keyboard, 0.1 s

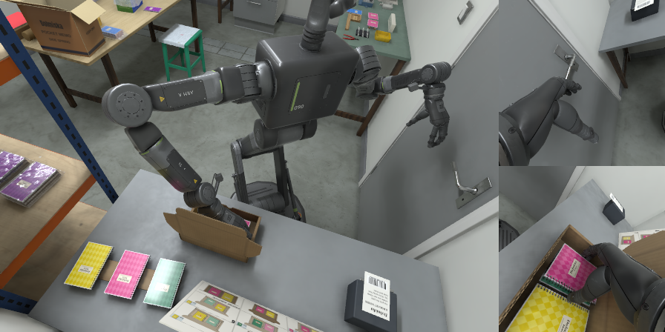R 7 837 356, -1 100 -6, 95 -1 -31, 83, tips 15 -1 125, 24 97 126, 6 97 125, -10 43 56, -22 42 50. L 710 644 700, 0 100 0, -37 0 93, 96, tips 15 12 123, 21 -106 124, 4 -106 125, -13 -107 122, -28 -104 102. Base. Camera 1689, 6 79 62, 100 -8 0

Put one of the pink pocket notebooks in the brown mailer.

R> x2 thumb 0 -5 0 index 0 3 0 middle 0 3 0
